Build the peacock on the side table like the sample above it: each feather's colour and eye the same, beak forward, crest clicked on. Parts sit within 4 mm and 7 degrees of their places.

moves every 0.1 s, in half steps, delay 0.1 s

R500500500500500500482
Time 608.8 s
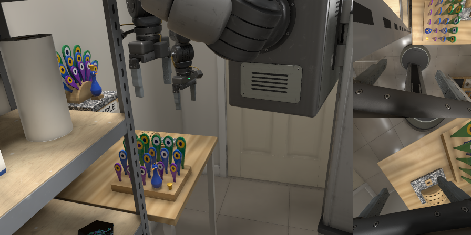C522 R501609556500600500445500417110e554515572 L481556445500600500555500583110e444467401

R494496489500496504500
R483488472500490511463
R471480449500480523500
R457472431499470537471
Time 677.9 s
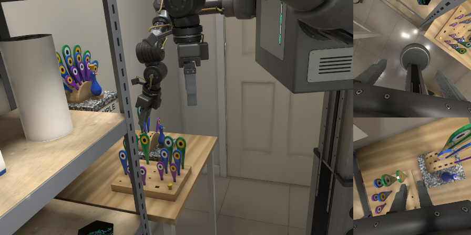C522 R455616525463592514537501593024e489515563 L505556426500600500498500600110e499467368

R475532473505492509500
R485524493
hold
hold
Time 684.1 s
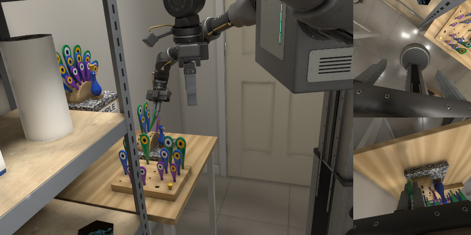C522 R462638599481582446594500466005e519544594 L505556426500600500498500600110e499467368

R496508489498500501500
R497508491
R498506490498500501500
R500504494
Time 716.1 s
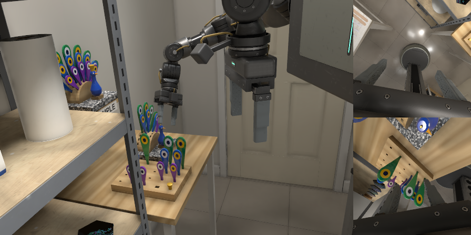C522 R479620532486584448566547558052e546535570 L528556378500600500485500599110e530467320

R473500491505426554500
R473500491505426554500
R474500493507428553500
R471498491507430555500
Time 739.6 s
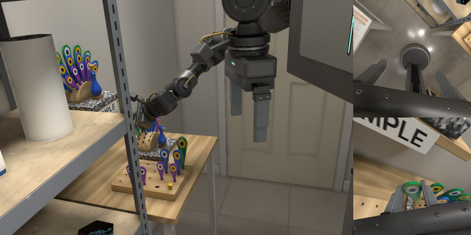C522 R440615530431548553516438577038e527555547 L528556378500600500485500599110e530467320

R483524528510516503500
R495514515
hold
R500500500501500502500
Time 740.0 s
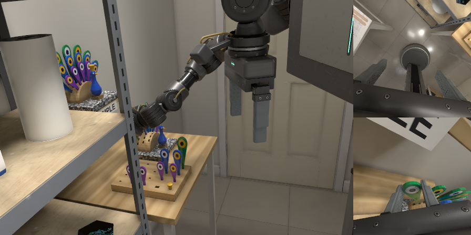C522 R437620535436544563525434571038e525557543 L528556378500600500485500599110e530467320

hold
R499500498500500500500
hold
R500500500
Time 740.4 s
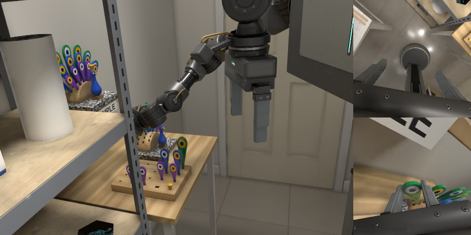C522 R437620535436543563525434571038e524557542 L528556378500600500485500599110e530467320

R501500502
R501504504
R502508506
R502510506
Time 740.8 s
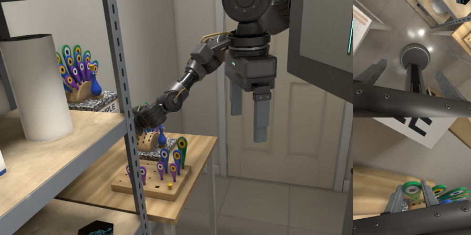C522 R437621535436543563525434571038e525557542 L528556378500600500485500599110e530467320

R502508506
R505508507
R505508507
R503508508
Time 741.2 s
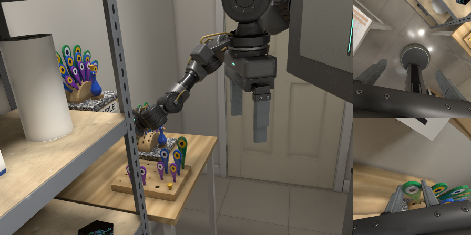C522 R438622537436543563525434571038e525558542 L528556378500600500485500599110e530467320

R502508506
R502510506
R503510508502500499500
R502510506
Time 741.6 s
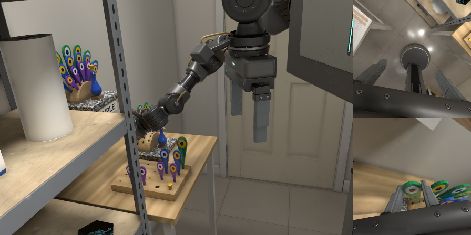C522 R438624538436543563525433570038e525558542 L528556378500600500485500599110e530467320

R502510506
R503510508
hold
hold
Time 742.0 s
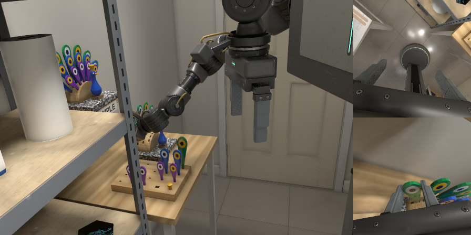C522 R438626540436543564525433570038e525559542 L528556378500600500485500599110e530467320

R500502500500500500510
R500502500500500500507
hold
R513492489
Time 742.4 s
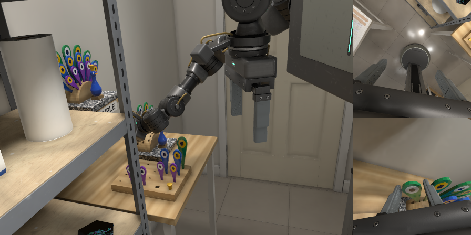C522 R438626540436543564525433570048e525559542 L528556378500600500485500599110e530467320

R530480472
R549472459494488496500
R564468453488470490507
R572470458481454484500
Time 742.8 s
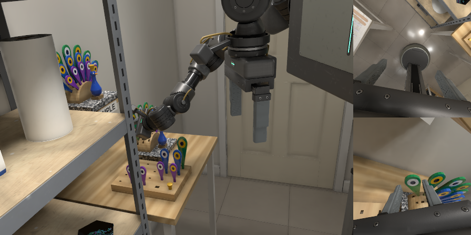C522 R447622532432547555516435575045e529553549 L528556378500600500485500599110e530467320

R572476465475446479500
R569484472473442478500
R568488475473442480500
R568492477473440478500
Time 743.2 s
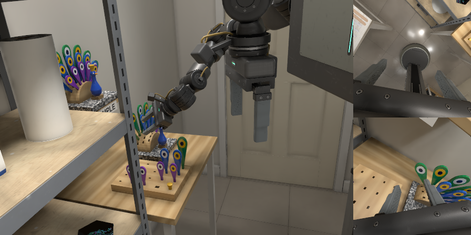C522 R461618525425564517476450583052e544541567 L529556378500600500485500599110e530467320

R570492476473440478500
R572494476472440476500
R576498476473440478500
R578502475471440479500
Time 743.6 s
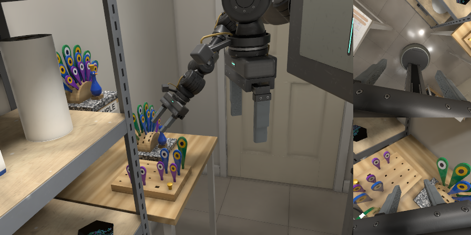C522 R476617520437574475437472572052e555528575 L528556378500600500485500599110e530467320

R582508474473440478500
R579514471473442478500
R574522469476448481500
R554528467482460485500
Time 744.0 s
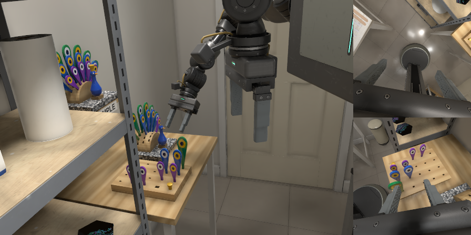C522 R492619514464573441411493546052e558525577 L529556378500600500485500599110e530467320

R531530469488474490500
R511522479493486494500
hold
hold
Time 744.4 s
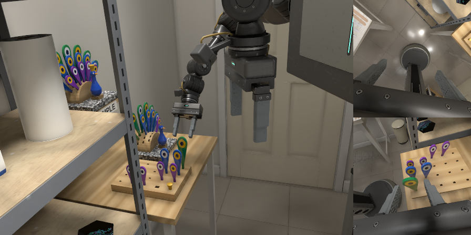C522 R496624510476570433406500534052e555529575 L528556378500600500485500599110e530467320

hold
R504506494501500504500
R503514486500500506500
R499520479500500506500
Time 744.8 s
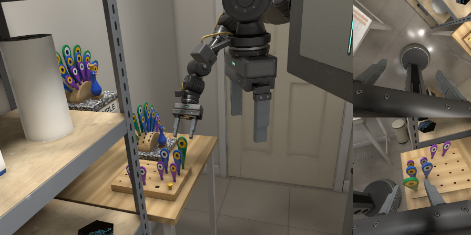C522 R496625508474570434406498534052e555530574 L529556378500600500485500599110e530467320

R494524477
R492522477
R494516483
R497508491
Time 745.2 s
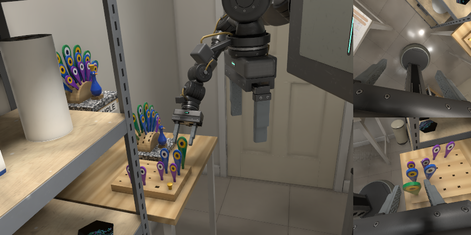C522 R495629504473570434406496534052e552535572 L528556378500600500485500599110e530467320

hold
hold
R500500500500500500460
R500500500500500500460
R500500500500500500460
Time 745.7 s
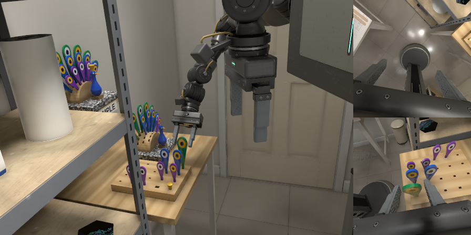C522 R495630504473570434406496534042e552535572 L528556378500600500485500599110e530467320

R500498500500500500460
hold
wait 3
R500474500
R500448500500502500500
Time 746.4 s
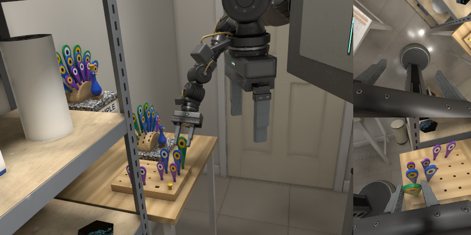C522 R495629504473570434406496534038e552534573 L528556378500600500485500599110e530467320

R493432498505510502500
R484432497514518508500
R465440498524532513500
R451454499531542514500
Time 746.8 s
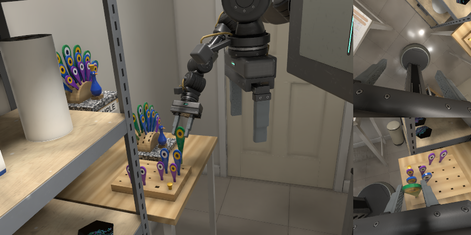C522 R492616504465573441410491542038e556526576 L529556378500600500485500599110e530467320

R439470503535548515500
R436488506538550516500
R434502507537550518500
R434514507536550517500e418554445
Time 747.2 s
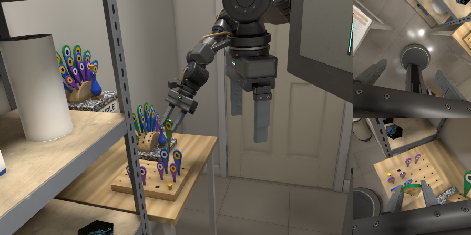C522 R480611505443578476430469565038e548532572 L528556378500600500485500599110e530467320

R431522510538552516500
R428526514539552518500
R423532516539550518500
R419536517539550518500
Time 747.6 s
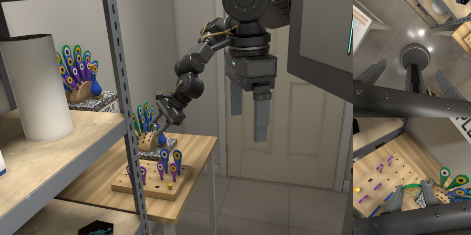C522 R466615508432571519461444573038e529545554 L528556378500600500485500599110e530467320

R419542524538550516500
R421548529536550517500
R420550536535548515500
R421546540533544513500
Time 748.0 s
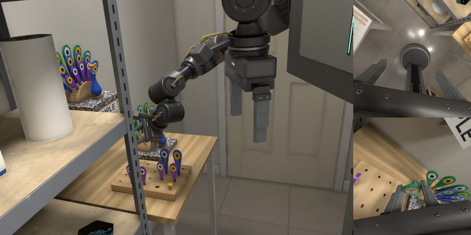C522 R449623513439554558493423564038e515559528 L528556378500600500485500599110e530467320

R429542543528538511500e452510377
R442534540521530509500e471514387
R464526535514518508500
R480516527508510505500
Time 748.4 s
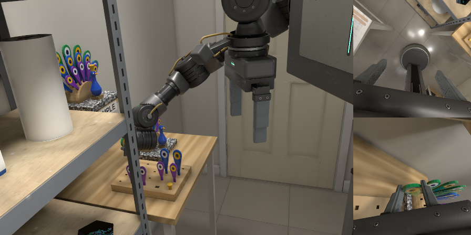C522 R435631522453537580514413548038e508561505 L528556378500600500485500599110e530467320

R494510517
hold
hold
hold
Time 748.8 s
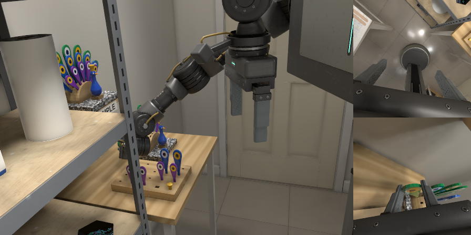C522 R433633525455534582516412545038e508562502 L528556378500600500485500599110e530467320

R500502500
R501504504
R503506508
R504506511
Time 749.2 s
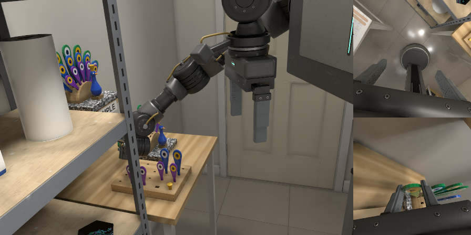C522 R433634525455534582516412546038e508563501 L528556378500600500485500599110e530467320

R503504509
R503504509
R503504509
R503506509
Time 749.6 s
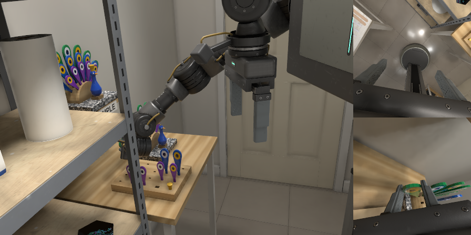C522 R434635527455534582516412545038e508563503 L528556378500600500485500599110e530467320

R503508509500500500500
R503508509
R503506509500500500500
R503506509
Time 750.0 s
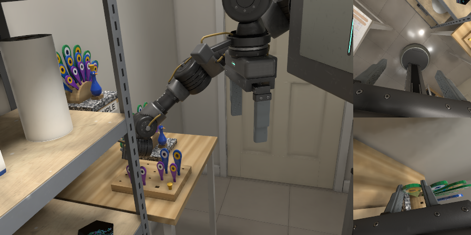C522 R435636529455534583516412545038e509564503 L528556378500600500485500599110e530467320

R503506509500500500500
R503508509
R503506508
R501504504500500500500
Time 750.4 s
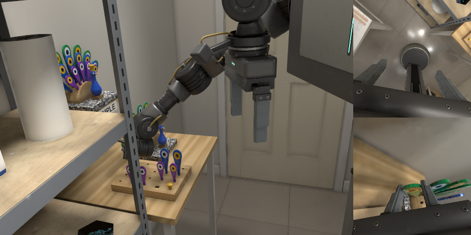C522 R436637531455533583516412544038e509564503 L528556378500600500485500599110e530467320

hold
hold
hold
R501502502500500500510
R500500500500500500507
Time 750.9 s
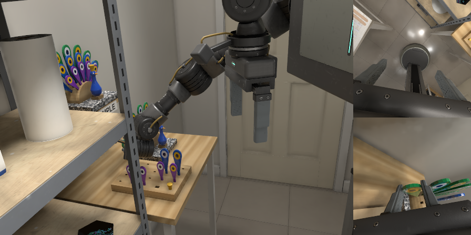C522 R436637531455533583516412544038e509565503 L528556378500600500485500599110e530467320

hold
hold
R506498493
R516490473
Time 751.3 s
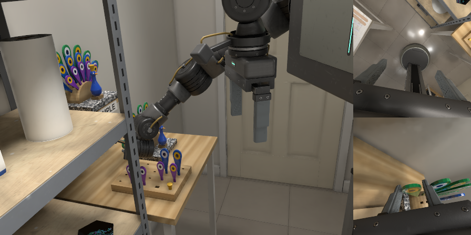C522 R436637531455533583516412544045e509564503 L528556378500600500485500599110e530467320

R524484455495496498500
R524484449486482490500
R519488453477468485500
R512492457469460479500
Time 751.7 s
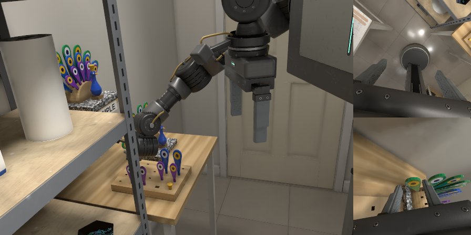C522 R440635522450540576508414551045e510561515 L528556377500600500485500599110e530467320

R511496462466456476495
R510498462463452475500
R513500461463452475500
R515498460463452475500e519436580
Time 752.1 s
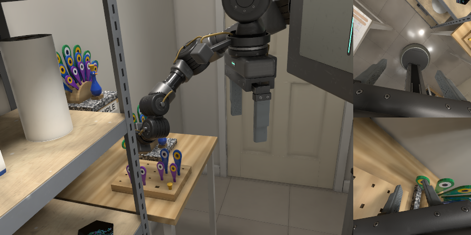C522 R442634514438564546477430567040e511547533 L528556378500600500485500599110e530467320

R514498458462450473500
R515496460462448473500
R515496460463450475500
R514496458461450476500
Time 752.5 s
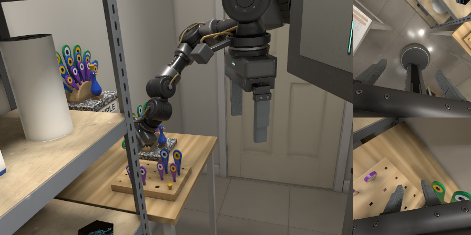C522 R445634506442582507443454568040e516538545 L529556378500600500485500599110e530467320

R514496457461450476500
R511496455463452475500
R509498454464452477500
R506504459467458480500
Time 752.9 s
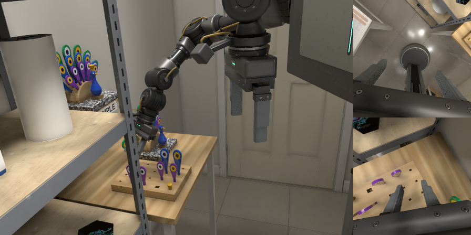C522 R448633497462586467417483553040e517536546 L529556378500600500485500599110e530467320

R505510468474466482500
R503514473483478487500
R499512481492488495500
R499508492
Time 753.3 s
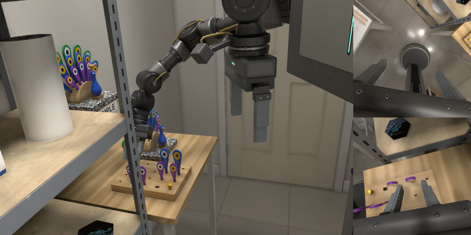C522 R449636491480582447406500535040e512539540 L528556378500600500485500599110e530467320

hold
hold
hold
R498518488
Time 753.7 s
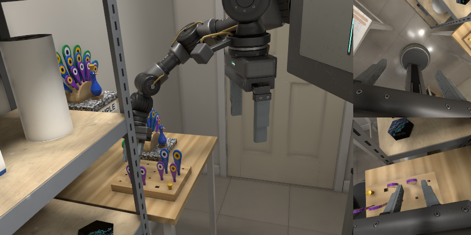C522 R448636490480582447406500534040e512540539 L528556378500600500485500599110e530467320

R494534477499500498500
R492538473
R493528481500500500500
R498516490
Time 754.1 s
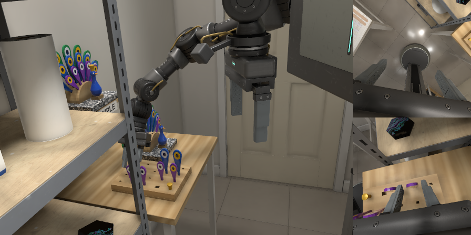C522 R447642486481582446406501534040e510545533 L528556378500600500485500599110e530467320

hold
hold
R500498500500500500460
hold
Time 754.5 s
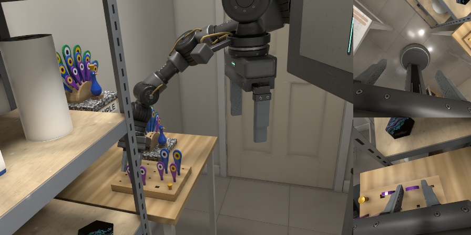C522 R447643485481582446406500534040e510545532 L529556378500600500485500599110e530467320

hold
hold
R500500500
hold
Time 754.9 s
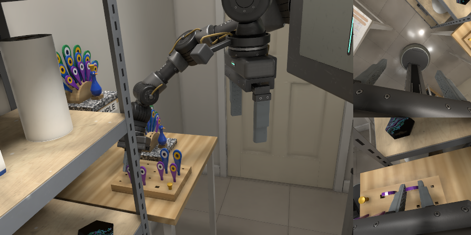C522 R447643485481582446406500534027e510545532 L528556378500600500485500599110e530467320

hold
hold
R500474500
R501448502500502500500
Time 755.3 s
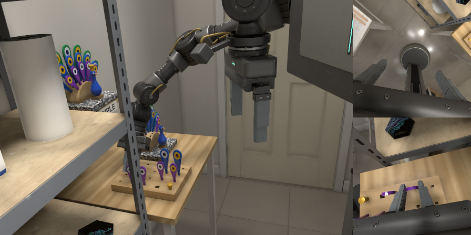C522 R447642485481582446406500534027e510544533 L528556378500600500485500599110e530467320

R502422512500512500500
R506412528500522500500
R512414551498536501500
R516426573498546501500
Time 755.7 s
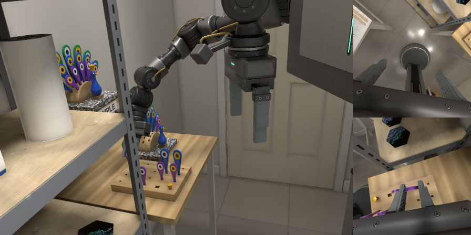C522 R448625491472582450412500548027e516534547 L528556378500600500485500599110e530467320

R520440589500556500500
R519448597500560500500
R520460599500562500500
R518468600500564500500
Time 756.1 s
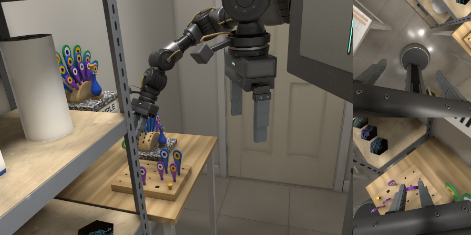C522 R452614510454582465439500579027e531528563 L528556378500600500485500599110e530467320

R518478600500564500500
R518488602500564500500
R518498606500564500500e537484525
R514506608500564500500
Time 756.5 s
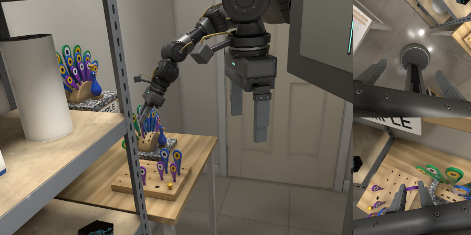C522 R456611531444582489481500598027e541524570 L529556378500600500485500599110e530467320

R513516610500562500500
R514526608500558500500
R513530598502548499500
R511532581502538499500
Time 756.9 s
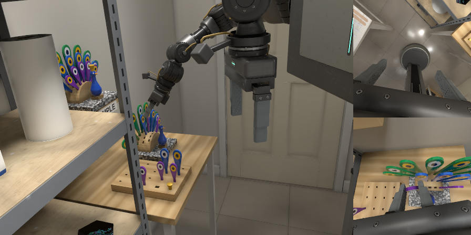C522 R459616553444582512522500598027e545525571 L528556378500600500485500599110e530467320

R507532553500524500500
R503528531500514500500
R500516513
R501506502
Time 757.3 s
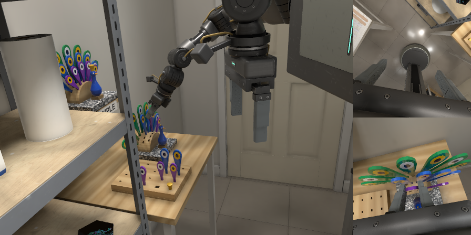C522 R460621561446582519534500594027e544527571 L528556378500600500485500599110e530467320

hold
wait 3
R500502500
R500506500
R500510500
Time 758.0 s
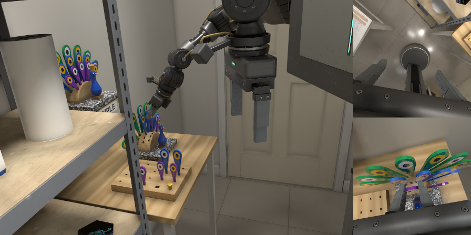C522 R460622561446582519533500594027e544527571 L528556378500600500485500599110e530467320

R499510498
R499510498
R500510500
R503512501
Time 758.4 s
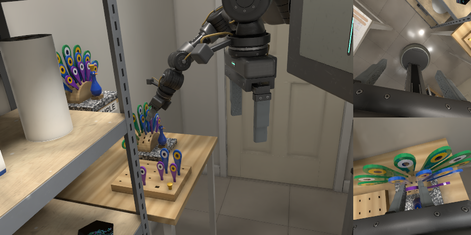C522 R460624561446582519533500594027e543528570 L528556378500600500485500599110e530467320

R503512501
R500512500
R500510500
R500512500
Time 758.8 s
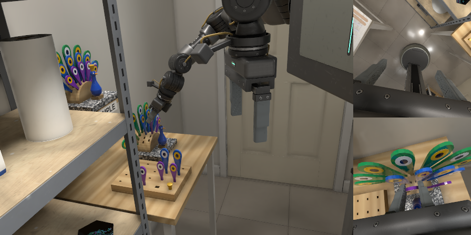C522 R460627561446582519533500594027e543530569 L528556378500600500485500599110e530467320

R502512499
R502512499503500501500
R500508500
R500504500
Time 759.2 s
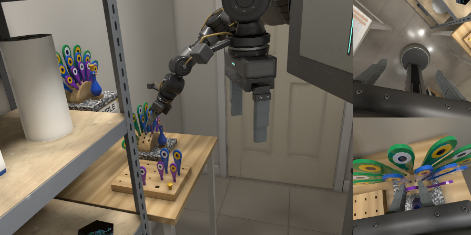C522 R460629561446582519533500594027e542531569 L528556378500600500485500599110e530467320

hold
hold
R500500500500500500510
R500500500500500500507
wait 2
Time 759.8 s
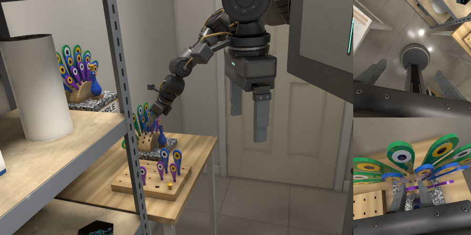C522 R460629561446582519533500594034e542531569 L528556378500600500485500599110e530467320

R508490497
R521468492
R534446481498492501500
R544430463497474503500
